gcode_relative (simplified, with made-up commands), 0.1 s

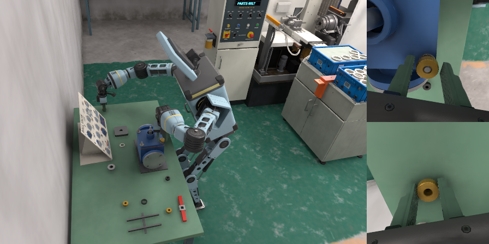R 644 -367 16, -1 0 -100, 0 100 0, 29. L 331 224 180, 0 0 -100, -98 21 0, 38. Base. Camera 649 1460 1357, -26 -73 -63, -96 28 8

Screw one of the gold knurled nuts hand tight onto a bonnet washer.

T1 G91 G1 X0.0 Y0.0 Z0.0 A0.0 B0.0 C0.0 S0.0
